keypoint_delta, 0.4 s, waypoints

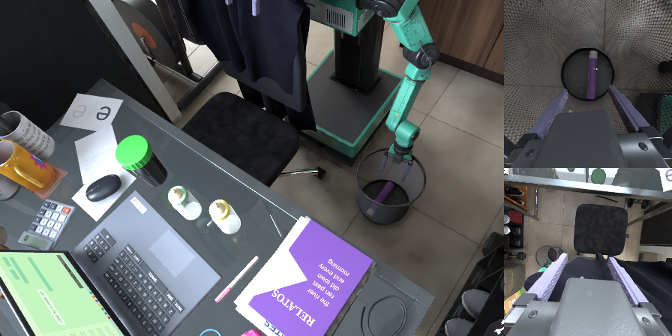R -154 634 806, -17 96 -21, -78 0 63, 80. L 294 1487 704, -18 94 -28, -85 0 53, 80. Camera 1697, -18 87 46, 98 20 0

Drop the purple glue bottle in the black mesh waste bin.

R500500500 L501397500
